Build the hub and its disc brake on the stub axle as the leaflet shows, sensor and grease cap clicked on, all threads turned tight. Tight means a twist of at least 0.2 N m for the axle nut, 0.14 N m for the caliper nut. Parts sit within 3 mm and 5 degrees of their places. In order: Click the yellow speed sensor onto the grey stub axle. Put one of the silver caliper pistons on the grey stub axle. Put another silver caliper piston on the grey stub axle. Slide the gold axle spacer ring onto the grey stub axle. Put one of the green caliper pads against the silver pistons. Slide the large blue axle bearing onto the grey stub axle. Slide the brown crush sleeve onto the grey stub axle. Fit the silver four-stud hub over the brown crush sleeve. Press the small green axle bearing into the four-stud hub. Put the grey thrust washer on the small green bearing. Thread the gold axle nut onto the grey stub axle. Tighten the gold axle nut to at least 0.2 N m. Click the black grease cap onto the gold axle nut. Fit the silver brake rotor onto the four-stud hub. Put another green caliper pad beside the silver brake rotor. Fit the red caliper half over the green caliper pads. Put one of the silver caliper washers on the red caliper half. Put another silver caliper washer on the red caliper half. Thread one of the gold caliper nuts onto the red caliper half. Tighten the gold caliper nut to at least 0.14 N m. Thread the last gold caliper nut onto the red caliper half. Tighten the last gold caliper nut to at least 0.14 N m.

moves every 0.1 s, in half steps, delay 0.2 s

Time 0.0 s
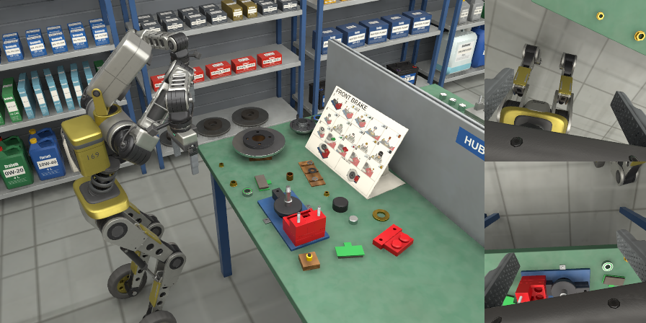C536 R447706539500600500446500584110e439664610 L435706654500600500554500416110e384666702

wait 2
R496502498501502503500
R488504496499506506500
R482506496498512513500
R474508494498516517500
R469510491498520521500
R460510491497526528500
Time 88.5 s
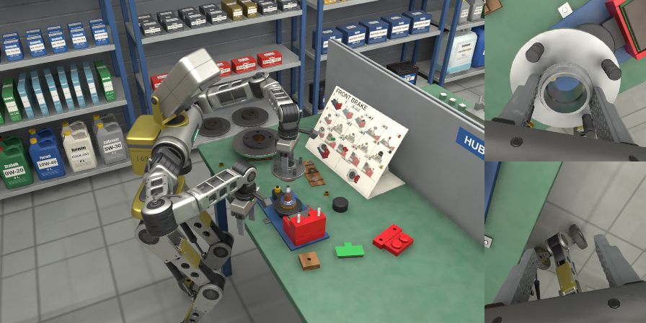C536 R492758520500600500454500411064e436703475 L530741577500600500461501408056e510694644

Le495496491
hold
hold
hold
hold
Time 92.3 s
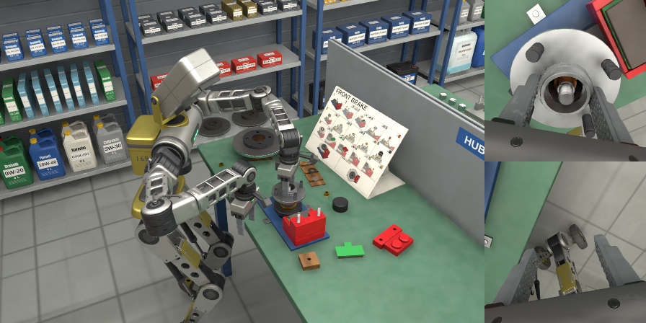C536 R492758521500600500454500411064e436703475 L530759566500600499461499408056e511704636

L496500503
L493500501
L495500497
L496500496
L498500495
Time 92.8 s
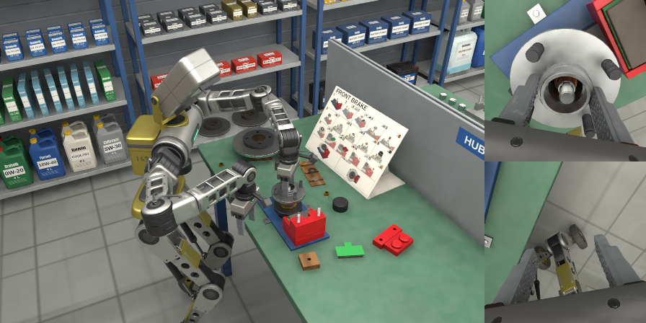C536 R492758521500600500454500411064e436703475 L530759567500600499462499408056e511704637

L501500494
L504500496
L507494499
L505486503
L504486504
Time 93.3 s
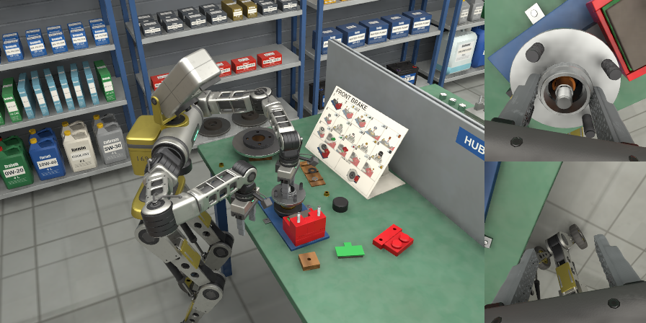C536 R492758520500600500454500411064e436703475 L530761566499600501461500408056e511705635

L501488503
L500488500
hold
L500488500
hold
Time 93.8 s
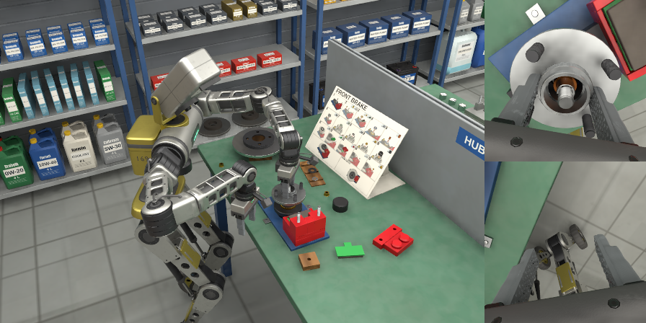C536 R492758520500600500454500411064e436703475 L530761566500600500461500408056e511705636

hold
hold
hold
L500490500
L499488502
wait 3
L500504500e499498497
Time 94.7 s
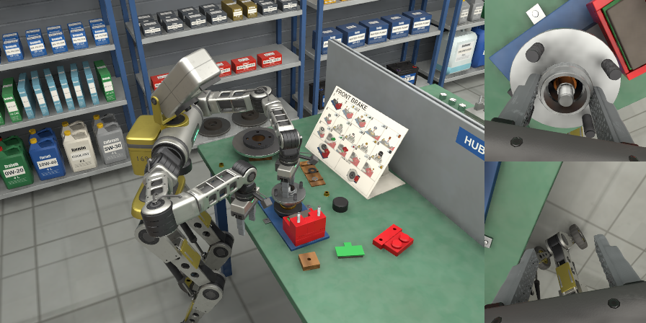C536 R492758520500600500454500411064e436703475 L530760566500600500461500408056e511704636

L500514500e500504500
L497510501e501504498
Le500498500
hold
L500494500
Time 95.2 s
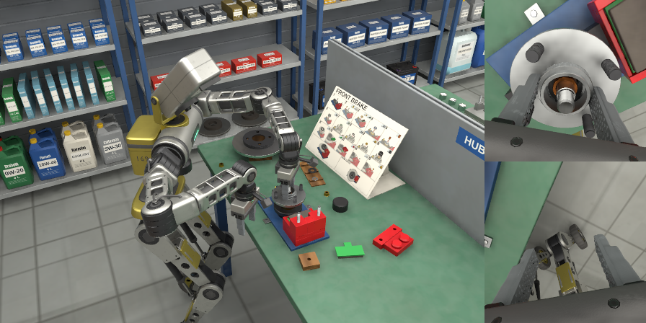C536 R492758520500600500454500411064e436703475 L530763566500600500461500408056e511705636

hold
hold
L500502500500500500512
hold
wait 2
R500500504 L497496501
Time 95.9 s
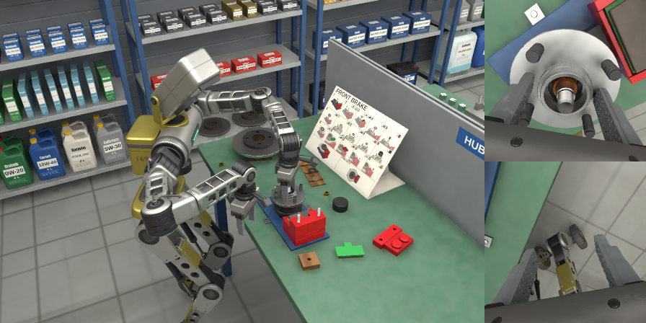C536 R492758521500600500454500411064e436703475 L530763566500600500461500408068e511705636

R500504527 L499474502
R501510556e541468516 L504448506500498500500
R501516588e568452529 L515434528500490500500
R501520610e592448543 L531436555500482500484
R500522621e605452559 L544464582500476500500
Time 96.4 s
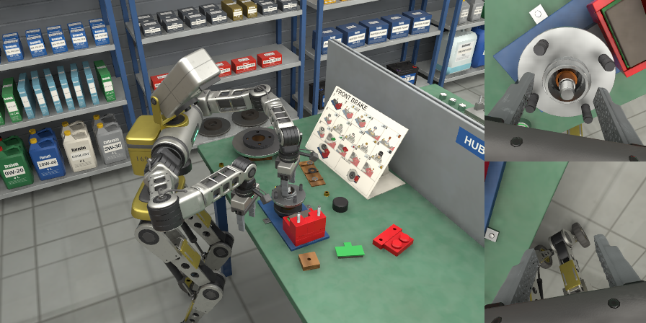C536 R492759529500600500454500411064e441700476 L530755567500600500462500407068e511703636

R501524623e608458574 L552496597499470502500
R501524623502500501500e609466587 L556516604499468502500e507504584
R501522623e603476598 L556520604502468501500
R501522623e594484607 L556520604502468501500
R501522623e583494612 L555522601500468500500
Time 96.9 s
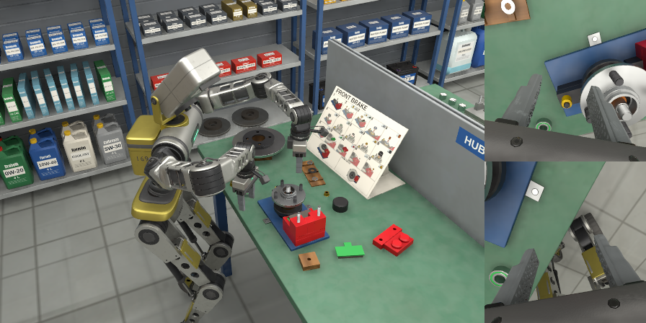C536 R492766561500600499454499411064e468687494 L543751591500600499487499401052e513699655

R502522622e570502615 L553524600500468500500
R501520614e555506610 L550520592500470500500
R501516592 L540514573500478500500
R501510565 L527510549501484498500
R502506532 L514506525
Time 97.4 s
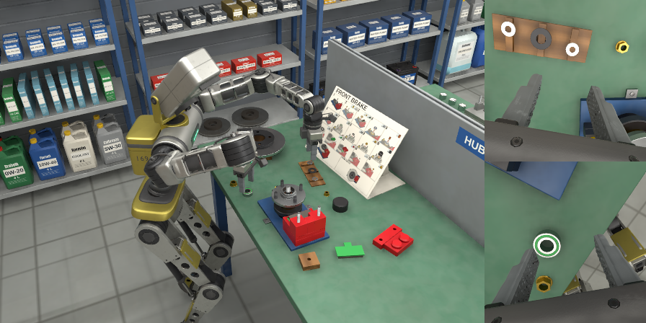C536 R492771592500600499454499411064e489686525 L557756617499600499516499401052e512702673

L505502507502498501500
R500500500 L500500500
L499500497500500500500
R500502500
R502522501
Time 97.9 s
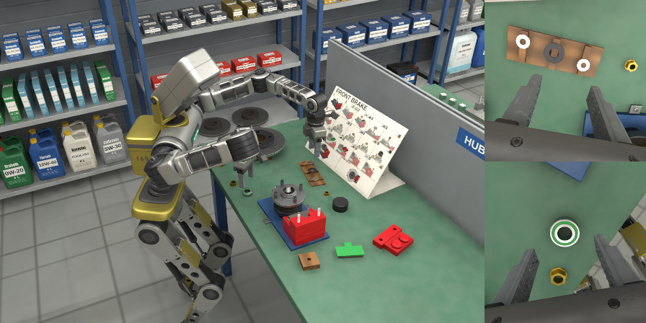C536 R492773598500600500454500411064e492687533 L560757622499600500521500402052e512703676

R503546499
R503554499
R500550500
R500538500
R500526500
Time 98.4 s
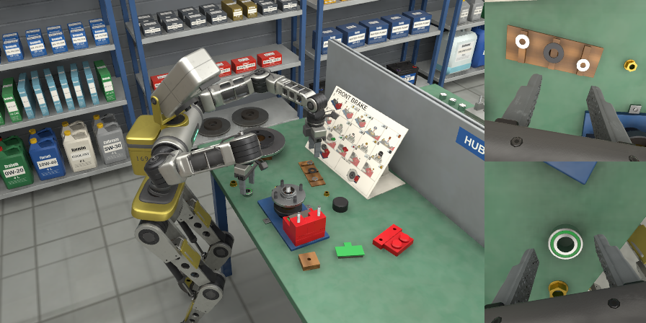C536 R493781599500600500454500411064e494691535 L560757622500600500521500402052e511703676

R500512500
hold
R500500500
R500500500500500500460
R500500500500500500460
R500500500500500500460
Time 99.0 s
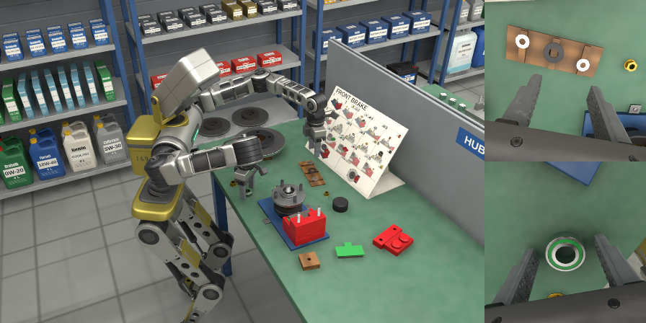C536 R492787599500600500454500411064e496695537 L560757622500600500521500402052e511703676

R500500500500500500460
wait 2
R504474496
R512444488
R533424469500498500500
R553416452500496500500
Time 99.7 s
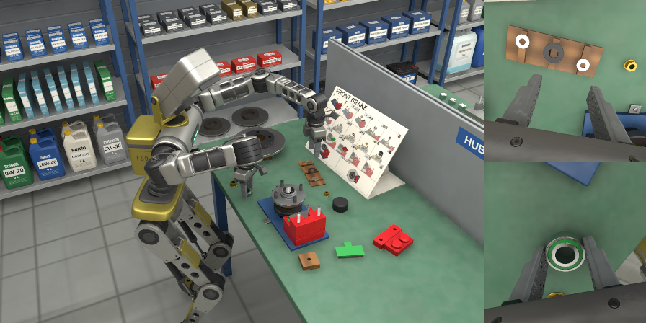C536 R492786598500600500454500411041e495694536 L560757622500600500521500402052e511703676

R566414443500496500500 L500500500
R567416442500496500500
R568418440500494500500
R571424437
R578446434498496499500
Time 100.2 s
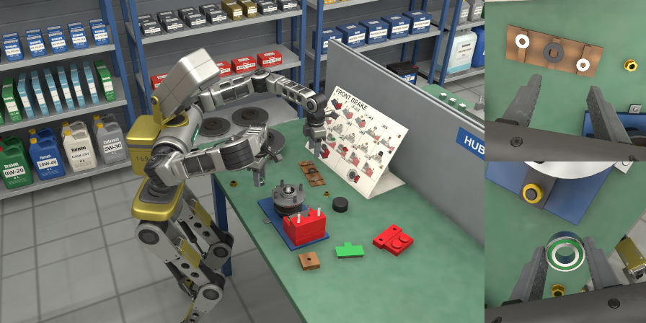C536 R507763586500600500457500410041e487686520 L560757622500600500521500402052e511703676

R579470430498494499500
R566490439
R548498457500496500500
R524502478
hold
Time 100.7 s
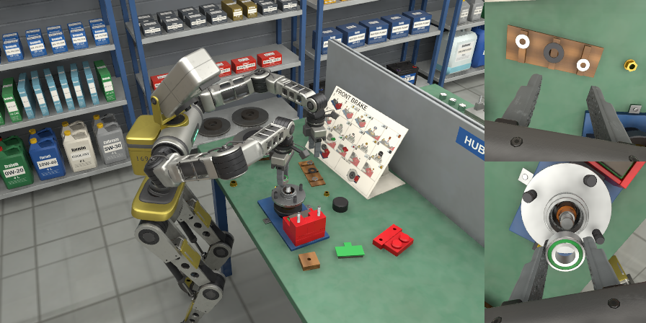C536 R526750569500600500461500408041e483687511 L560757622500600500521500402052e511703676

R500500500
hold
hold
hold
R499520502e503500504
R499540502
